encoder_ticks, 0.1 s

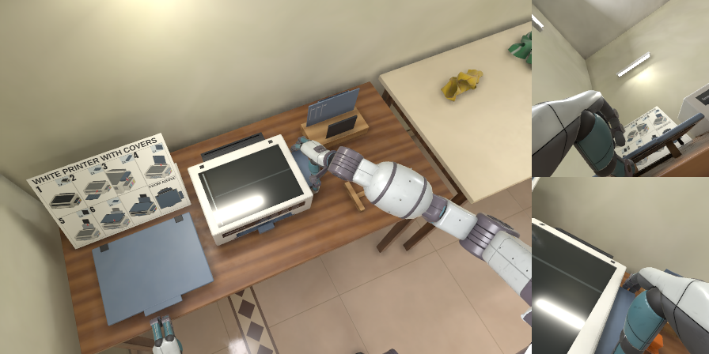R joints 41 26 -41 94 15 -65 46, 758 -104 91, 9 12 -99, 100 -5 8, 119, tips 23 -27 145, 31 140 148, 7 140 150. L joints -13 25 15 86 6 45 25, 509 518 75, 96 -5 -26, -26 1 -96, 16, tips 21 -9 153, 29 -44 130, 7 -47 128. Torso joints 555. Base. Camera 241 284 1251, 42 -19 -89, -44 -90 -1
2512,2346,1585,3112,2224,1305,2575,119,23,-27,145,31,140,148,7,140,150,1900,2337,2213,3028,2112,2563,2338,16,21,-9,153,29,-44,130,7,-47,128,555,0,0,2048

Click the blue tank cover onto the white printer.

2513,2345,1585,3111,2226,1299,2577,119,21,-26,144,31,140,148,7,140,149,1900,2337,2212,3026,2112,2563,2338,16,21,-9,153,29,-44,130,7,-47,128,555,0,0,2048
